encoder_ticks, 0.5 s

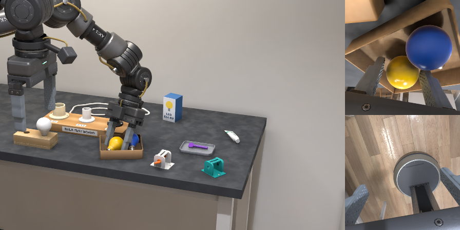R joints 140 -13 -121 80 -53 55 -172, 483 64 1121, 0 0 -100, 0 -100 0, 110. L joints -66 128 7 68 -28 59 7, 454 587 825, -15 -40 -91, 94 -34 0, 54. Torso joints 673. Camera 1008 -878 1541, -24 90 -37, 96 27 3
3644,1895,668,2953,1444,2679,89,110,1300,3505,2123,2826,1733,2714,2123,54,673

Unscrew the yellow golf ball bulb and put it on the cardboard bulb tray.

3644,1895,667,2952,1444,2680,89,110,1433,3537,2036,2832,1677,2795,2091,54,673
